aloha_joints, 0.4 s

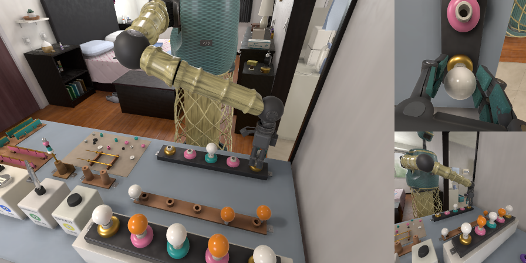R joints 87 7 70 89 88 70 -159, 676 195 78, -1 1 -100, -88 47 1, 54. Torso joints 790. Camera 1251 -50 656, -79 0 -61, 1 100 -1
[1.516, 0.119, 1.227, 1.552, 1.531, 1.214, -2.775, 0.48, 0.790]

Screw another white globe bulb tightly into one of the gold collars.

[1.516, 0.119, 1.227, 1.552, 1.531, 1.213, -2.726, 0.35, 0.790]
